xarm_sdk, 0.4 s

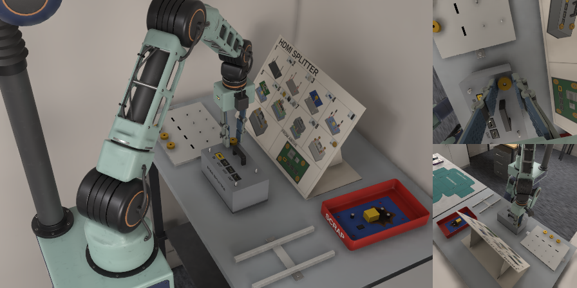R 457 315 960, 0 1 -100, 100 2 0, 31. Base. Camera -137 -770 1970, 34 69 -64, 89 -45 0
arm.set_servo_cartesian([457.3, 315.3, 960.4, 179.8, -0.7, 91.0])
arm.set_gripper_position(188)
base.move(0.0, 0.0, 0.0)

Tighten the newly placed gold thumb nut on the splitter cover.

arm.set_servo_cartesian([457.4, 315.2, 960.5, 179.5, -0.4, 135.6])
base.move(-0.1, -0.1, 0.0)
